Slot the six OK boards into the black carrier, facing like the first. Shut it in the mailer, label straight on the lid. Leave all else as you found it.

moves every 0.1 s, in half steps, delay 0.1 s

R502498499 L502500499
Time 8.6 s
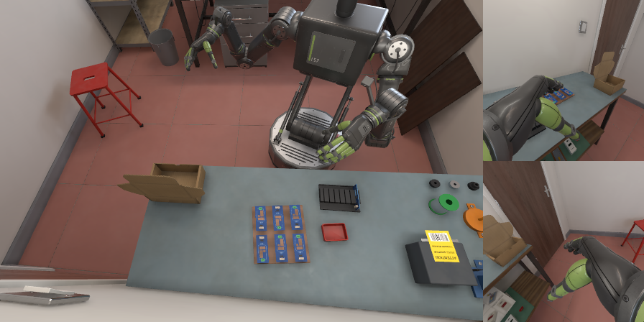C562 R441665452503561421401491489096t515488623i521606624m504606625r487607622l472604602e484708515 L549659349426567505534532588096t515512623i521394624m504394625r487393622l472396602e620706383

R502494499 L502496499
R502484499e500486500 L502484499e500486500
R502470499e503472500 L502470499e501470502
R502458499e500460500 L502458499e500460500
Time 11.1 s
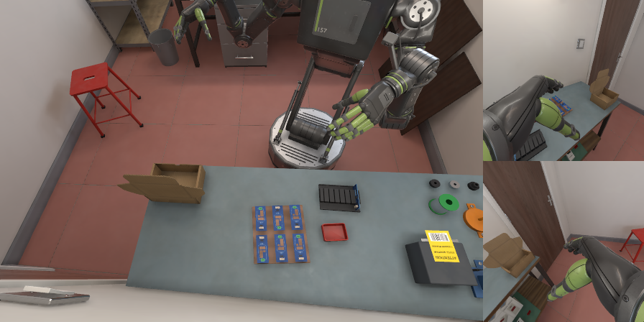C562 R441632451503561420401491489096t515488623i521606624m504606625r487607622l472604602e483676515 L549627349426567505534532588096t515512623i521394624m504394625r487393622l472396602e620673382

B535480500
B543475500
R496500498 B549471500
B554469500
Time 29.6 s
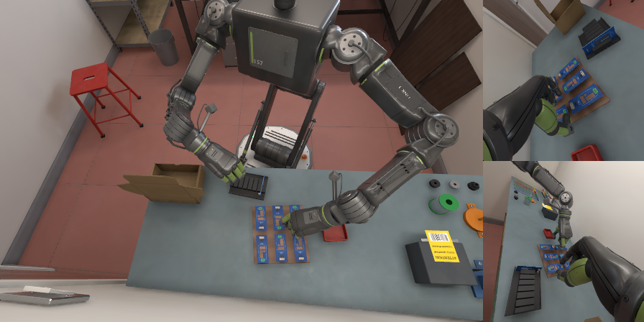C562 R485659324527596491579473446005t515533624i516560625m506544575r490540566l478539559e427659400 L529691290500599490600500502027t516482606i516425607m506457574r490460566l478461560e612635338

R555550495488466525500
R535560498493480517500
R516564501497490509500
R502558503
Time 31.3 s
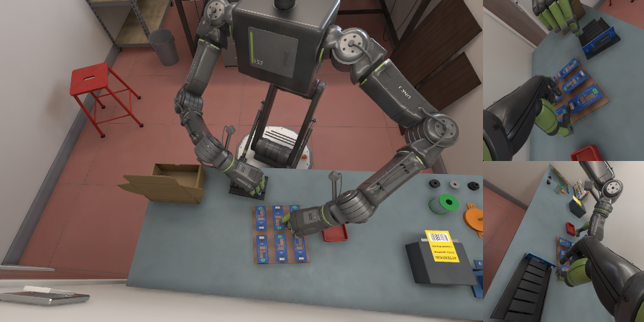C562 R495680322512599489593485467005t515533624i516560625m506544575r490540566l478539559e433660396 L529691290500599490600500502027t516482606i516425607m506457574r490460566l478461560e612635338

hold
hold
L498514501
L497530502498498501500
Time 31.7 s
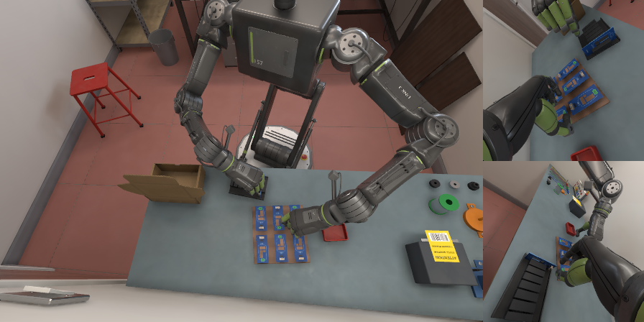C562 R495680322512599489593485467005t515533624i516560625m506544575r490540566l478539559e433660396 L529691290500599490600500502027t516482606i516425607m506457574r490460566l478461560e612635338

L497538502
L498534501
L498524501
L500514503
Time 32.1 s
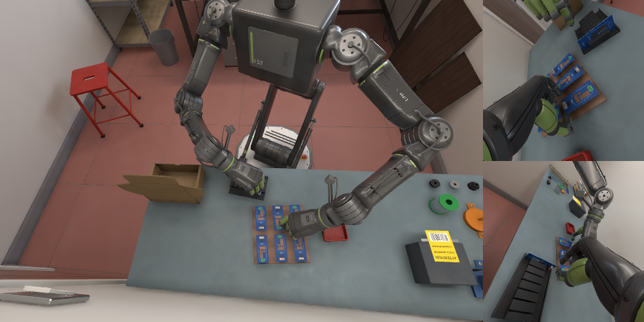C562 R495680322512599489593485467005t515533624i516560625m506544575r490540566l478539559e433660396 L528699290500599490600501502027t516482606i516425607m506457574r490460566l478461560e611638339

L500504503
hold
hold
R500498503
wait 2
R494494502493486507500 L500498503t500495500i500505500
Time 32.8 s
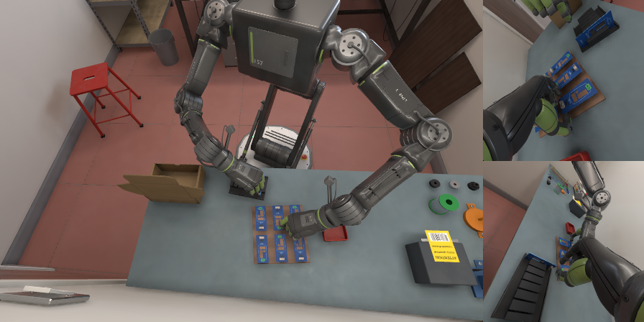C562 R495680323512599489593485467005t515533624i516560625m506544575r490540566l478539559e433660396 L528701290499599489600501503027t516482606i516425607m506457574r490460566l478461560e611638339

R486488500487472516500
R480484499483462524500 Li501505500
R477482499479454529500 Li501505500
R476480500479450532500 Lt500503500i500501500
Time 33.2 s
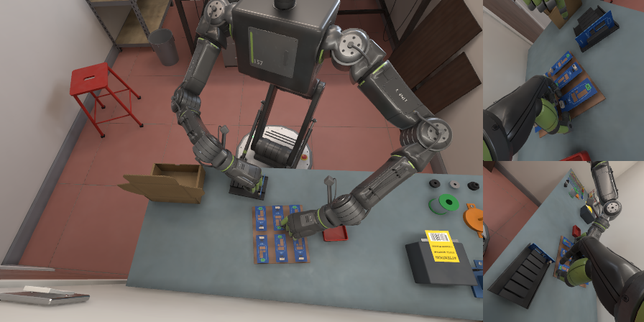C562 R491678322501598480599497490005t515533624i516560625m506544575r490540566l478539559e433656394 L528701290499599489600501502020t516478607i517430608m506457574r490460566l478461560e611639339

R476480500479452532500 Lt500500499i500502499m500500499r500500499l501500499
R474482498477450530500 Lt500498499i500502499m500500497r500500497l501500498
R473482499479450529500 Lt501496499i501504499l501500497
R473484499480452531500 Lm500500497r500500497
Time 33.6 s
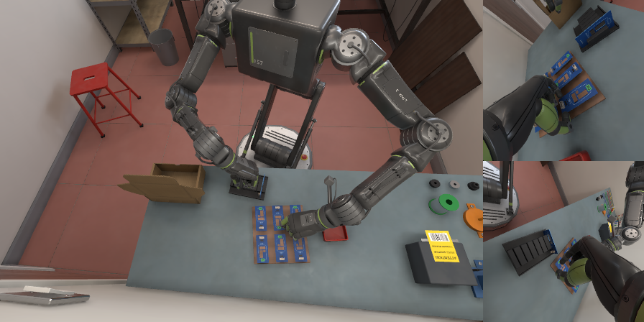C562 R486674320489592462594522526005t515533624i516560625m506544575r490540566l478539559e431647389 L528701290499599489600501503020t516478606i517431607m506457572r490460565l479461558e611638339

R473484499479452532500 L498496504m500500497r500500497l500499498
R473484499477452530500 L500488503i500505499
R471482501477450530500 L500474503t499498499m500500498r500499498l500499499
R473482499477450530500 L498450501
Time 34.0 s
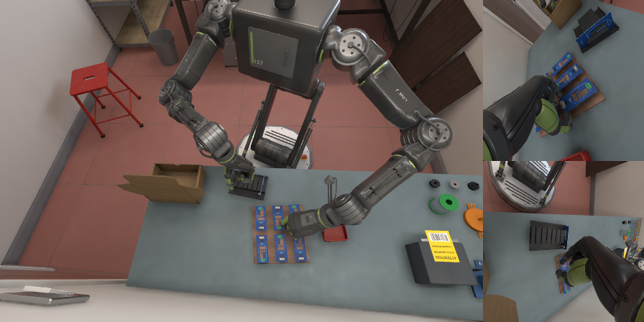C562 R479671319486580442571549551005t515533624i516560625m506544575r490540566l478539559e429641388 L529699290500599489600501502019t518477606i517431608m506456569r490460562l479460556e611638339

R470484499479452532500 L498430501
R470484499479452532500 L493418505503494500500e505468494
R470484499480450531500 L482416505506484501500
R469484497479450529500 L464442508512468499500
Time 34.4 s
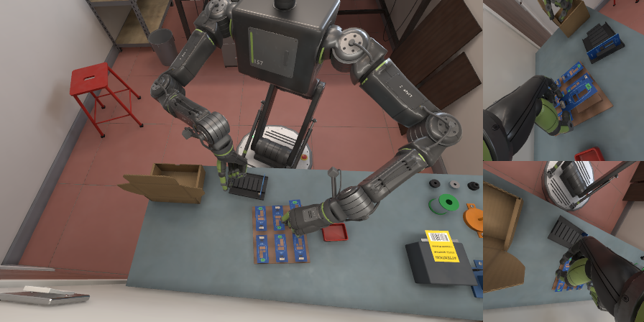C562 R473667318493567426534572561005t515533624i516560625m506544575r490540566l478539559e424636389 L527684290499600491600501506019t517477606i517431608m506456568r490459561l479460555e612633338

R469484497477452530500 L445472509517452500500
R469486495477454530500 L434488510520442501500
R473490489482458527500 L432494511522440500500
R485502479488470518500 L433496513522438500500
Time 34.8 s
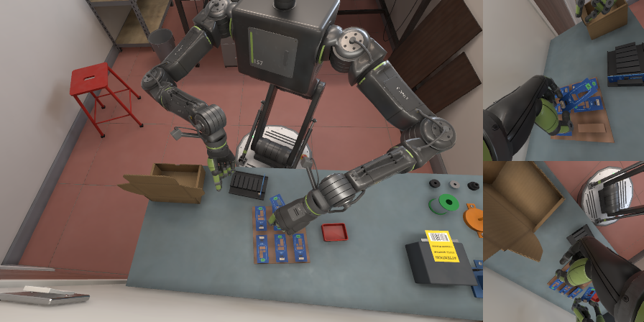C562 R467664316508554416494584554005t515533624i516560625m506544575r490540566l478539559e417632393 L515678292501600504591497542019t517477606i517431608m506456568r490459561l479460555e606632334

R495510469492482510500 L431496514522438500500
R501512473496492505500 L432496511522438500500
R501508484 L432496511522436500500
R501504494 L433496513520436501500
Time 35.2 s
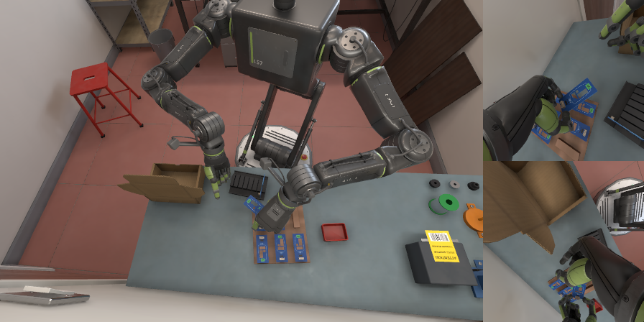C562 R466666310515551415482586548005t515533624i516560625m506544575r490540566l478539559e418632393 L500678295497598520562487577019t517477606i517431608m506456568r490459561l479460555e593635328

R500500500 L434496514520438501500e423504481
L436496513522440500500
L442496511520446501500
L460496509513462501500
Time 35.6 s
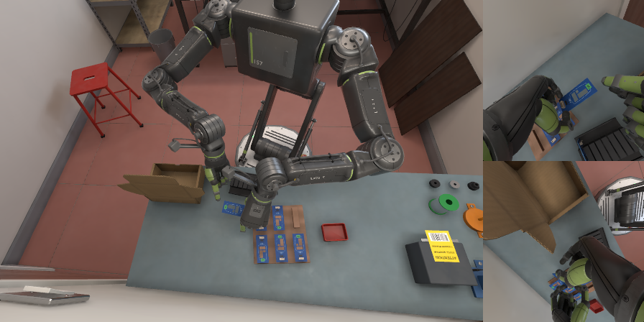C562 R467667309515551415482586548005t515533624i516560625m506544575r490540566l478539559e418632392 L486678298485594531522473594019t517477606i517431608m506456568r490459561l479460555e576636324

L479496508507478500500
hold
Lt498499499i501506497l500500499
L498498501
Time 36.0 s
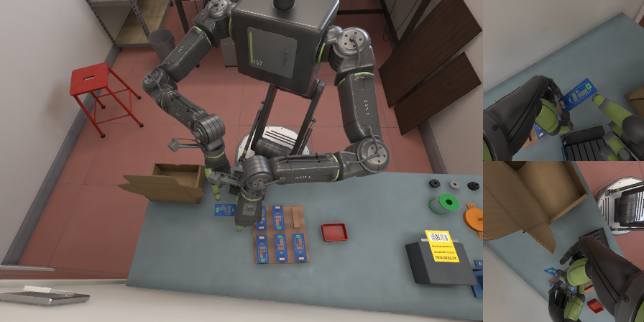C562 R467666309515551415482586548005t515533624i516560625m506544575r490540566l478539559e418632392 L481677299481592533508468594019t517477606i517431608m506456568r490459561l479460555e568637323

L498498501
hold
hold
hold
R509504491500498500500
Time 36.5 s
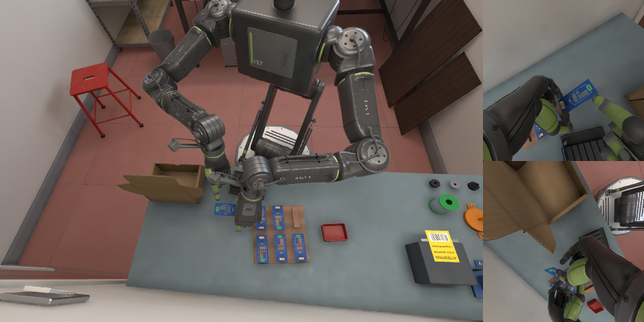C562 R467666309515551415482586548005t515533624i516560625m506544575r490540566l478539559e418632392 L481677299481592533508468594019t516478607i517431608m506456568r490459561l479460555e568637323

R517510479503498500500
R514512475
R510510479
R504506488
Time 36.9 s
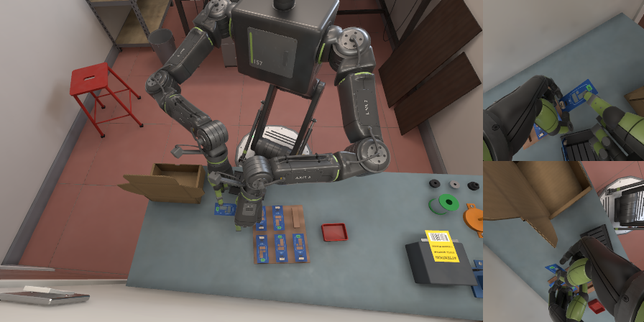C562 R469669305515552416481585549005t515533624i516560625m506544575r490540566l478539559e422632389 L481677299481592533508468594019t516478607i517431608m506456568r490459561l479460555e568637323

hold
hold
hold
Rt500505500i500496500
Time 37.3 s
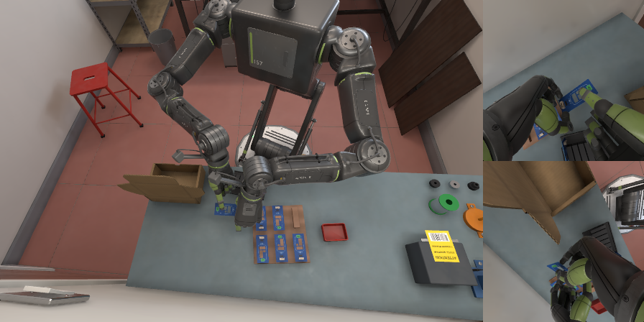C562 R470670303515552416481585549005t515533624i516560625m506544575r490540566l478539559e423632389 L481677299481592533508468594019t516478607i517431608m506456568r490459561l479460555e568637323

hold
Rt500505500i500496500
Rt500504500i500496500
Rt500504500i500496500
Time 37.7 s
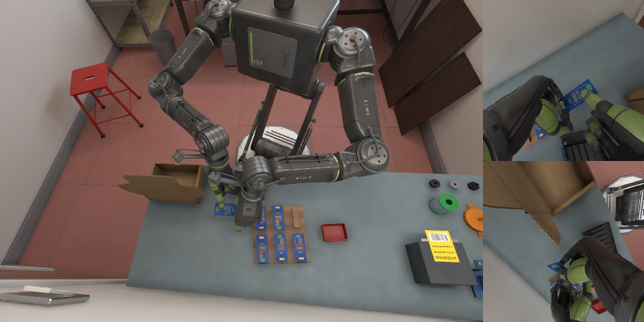C562 R470670303515552416481585549000t515538624i516556625m506544574r490540566l478539559e423632389 L481677299481592533508468594019t516478607i517431608m506456568r490459561l479460555e568637323

Rt500504500i500495500
Rt500501499i500498499
Rt501505498i501494498m500500498r500500498l501500499
Rt501510496i501491496m500500497r500500497l501500497
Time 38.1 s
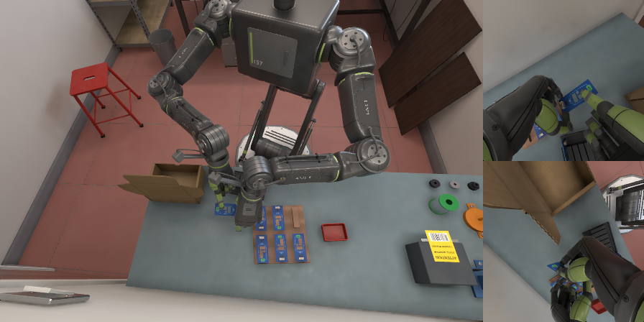C562 R470670303515552416481585549000t515539624i516553626m506544574r490540566l478539559e423632389 L481677299481592533508468594019t516478607i517431607m506456568r490459561l479460555e568637323

Rt502511496i502491496m500500497r500500497
Rt501511496i502490496m500500497r500500497l501500497
Rm500500497r500500497 Lt500498499i501504499
Rt501510497m500500497r500500497l501501498 Lt500499500i500501500
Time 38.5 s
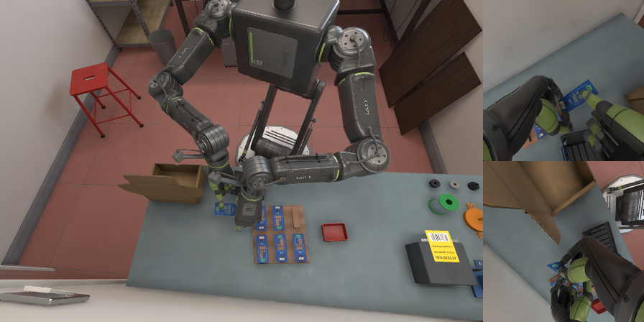C562 R470670303516552416481585549000t515541624i517553625m506544570r490540562l479539556e423632389 L481677299481592533508468594019t516478607i517431607m506456568r490459561l479460555e568637323

Rt501509497i501491496m500500497r500500497l500500498 Lt500501500i500499500
Lt499504500i499497500
Ri501491497m500500497r500501497l500500498 Lt498506501i499495500
Rm500500497l500501498 Lt499506500i499493500m500500503r500500502l500500502
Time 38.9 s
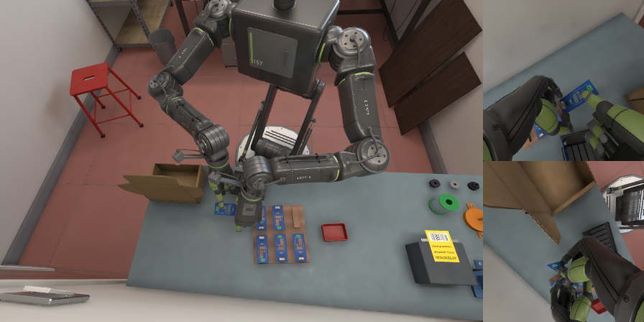C562 R470670303515552416481585549000t515541624i517553625m506544567r490540559l479539554e423632389 L481677299481592533508468594023t515480607i517429608m506456568r490459561l479460555e568637323

Rm500500497 Lt500502500m500500504
Rm500501498r499501499l500501499 Lt502500500m500500504l500500502
Rm500501498l500501499 Lt501500500m500500503r500500502l500500502
hold
